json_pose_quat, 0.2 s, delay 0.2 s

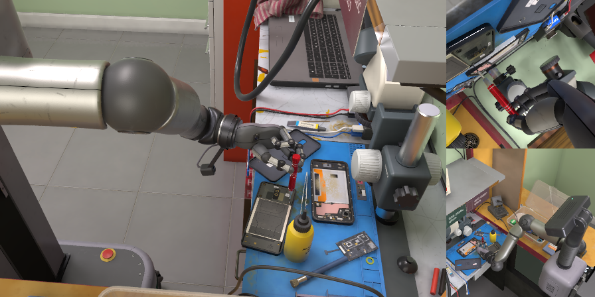R 563 -18 114, 62 -78 -2, 78 62 -6, 6, tips 12 30 105, 20 48 106, 4 48 106, -9 36 46. Camera 487 -531 654, -6 71 -70, 100 9 0
{"arm": {"position": [0.563, -0.018, 0.114], "rotation": [0.621, 0.289, 0.652, -0.325], "gripper": 0.006, "thumb": [0.012, 0.030, 0.105], "index": [0.020, 0.048, 0.106], "middle": [0.004, 0.048, 0.106], "ring": [-0.009, 0.036, 0.046]}}

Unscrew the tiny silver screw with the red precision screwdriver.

{"arm": {"position": [0.562, -0.019, 0.110], "rotation": [0.655, 0.206, 0.684, -0.247], "gripper": 0.000, "thumb": [0.016, 0.047, 0.099], "index": [0.018, 0.039, 0.103], "middle": [0.005, 0.041, 0.103]}}
